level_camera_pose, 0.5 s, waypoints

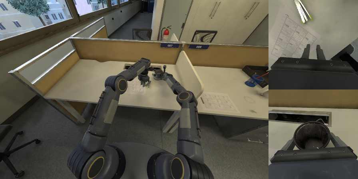R 267 632 800, -13 50 86, 99 0 15, 110. L 78 587 585, 0 100 0, 48 0 -88, 21. Camera 1436, 0 75 67, 100 0 0
R567658450487550586599500515110 L520647396500600500548500412021

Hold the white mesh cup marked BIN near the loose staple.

R567658450487550586599501515081
